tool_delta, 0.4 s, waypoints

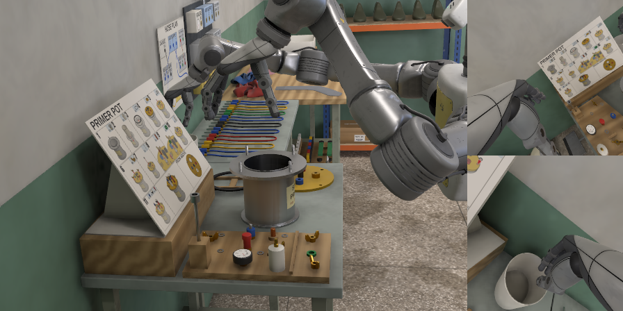R -193 500 1733, 0 100 0, -99 0 16, 10, tips 16 37 135, 25 63 135, 6 64 135, -11 64 131. L 1 299 1093, 0 100 0, 99 0 -17, 104, tips 9 10 133, 25 -112 135, 6 -113 135, -11 -113 131. Base. Camera 687, -2 34 94, 100 6 0

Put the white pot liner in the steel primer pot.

R523503510500500501499t500500500i500501500m500500501r500500500 L500499500500500500500 B500500499
